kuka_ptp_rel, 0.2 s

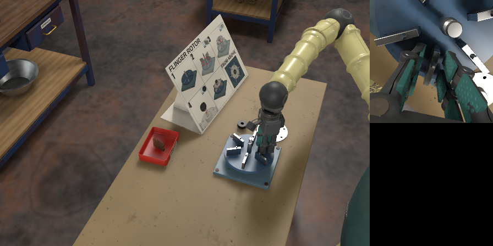R joints 120 53 78 133 -69 -87 -132, 504 -151 899, 0 0 -100, 50 -87 0, 28. Torso joints 430. Base. Camera 362 902 2030, 28 -66 -70, -93 -37 -2

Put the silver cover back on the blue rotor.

PTP_REL {A1 1.53, A2 0.33, A3 2.10, A4 -1.40, A5 2.93, A6 -2.42, A7 -1.01}
